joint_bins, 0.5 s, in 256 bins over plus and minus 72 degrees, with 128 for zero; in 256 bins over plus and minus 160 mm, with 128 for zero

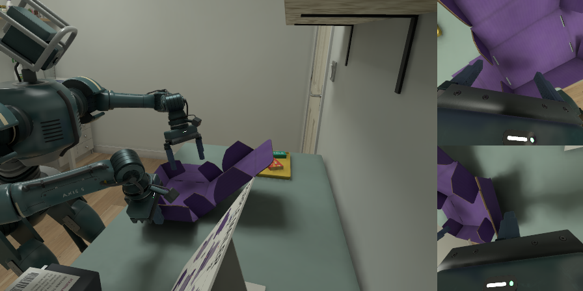R joints 73 52 -69 93 96 -77 36, 517 -198 70, 11 44 -89, 6 -90 -43, 0. L joints 82 37 -75 103 76 -87 26, 504 111 99, 27 -14 -95, -61 -79 -5, 110. Torso joints 314. Base. Camera 789 -811 523, -18 92 -35, 98 19 2

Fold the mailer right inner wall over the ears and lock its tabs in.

128 128 128 128 128 128 128 1 129 132 129 121 141 130 80 255 128 128 128 128
